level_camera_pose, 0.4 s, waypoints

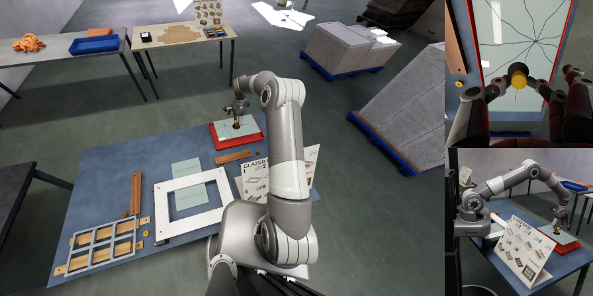R 100 752 704, -1 100 2, -27 -3 96, 25, tips 0 -25 175, 30 95 176, 0 23 178, -30 95 176. Base. Head 11 57. Camera 1679, 0 84 54, 100 0 0
R525688426499600502473497596025t500500500i500500500m500500500r500500500 B500500500 E500500

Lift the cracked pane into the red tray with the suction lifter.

R525689426499600503473496596010t500531486i500500499m500452472
